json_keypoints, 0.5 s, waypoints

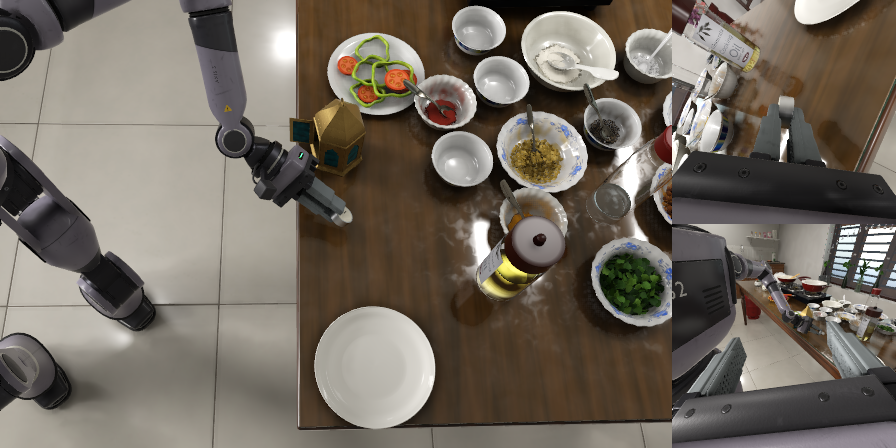R 373 -116 1137, -26 96 -7, 93 27 24, 94. L 435 504 822, 86 25 -44, -23 -58 -78, 14. Camera 689 156 1825, -21 31 -93, 72 69 6
{"right": {"points": [404.2, -231.3, 1145.4, 319.8, -131.1, 1123.6, 426.3, -100.4, 1150.5]}, "left": {"points": [331.8, 474.1, 875.0, 431.2, 494.3, 808.7, 439.1, 513.9, 835.0]}}

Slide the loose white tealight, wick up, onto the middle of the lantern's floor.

{"right": {"points": [404.2, -231.4, 1145.5, 319.9, -131.1, 1123.6, 426.3, -100.5, 1150.6]}, "left": {"points": [229.5, 425.1, 863.7, 295.3, 509.1, 808.0, 299.1, 516.0, 826.5]}}
